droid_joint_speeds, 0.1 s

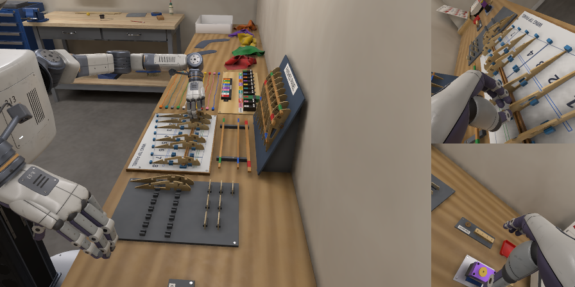R joints 79 88 -50 120 -96 84 -148, 450 -396 263, 0 -1 -100, 100 0 0, 96, tips 15 -12 123, 21 106 124, 4 106 125, -13 107 122, -28 104 102. L joints 56 68 -54 68 119 -87 -95, 520 448 47, 10 -9 -99, -1 100 -9, 8, tips 14 -35 124, 24 -58 125, 6 -59 125, -10 -41 62, -22 -40 55. Torso joints 667. Base. Camera 691 -707 646, -6 84 -54, 100 7 1

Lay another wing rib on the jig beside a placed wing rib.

[0.00, -0.01, 0.00, -0.01, 0.00, 0.00, 0.00, 0.00, 0.000, 0.000, 0.000, 0.000, 0.000, 0.000, 0.000, 0.000, 0.000, 0.000, 0.000, 0.000, 0.000, 0.000, 0.000, 0.12, 0.04, 0.08, 0.31, -0.02, -0.03, 0.36, 0.90, 0.000, 0.000, 0.000, 0.000, 0.000, 0.000, 0.000, 0.000, 0.000, 0.000, 0.000, 0.000, -0.002, 0.001, 0.012, -0.001, 0.000, 0.000, 0.00]
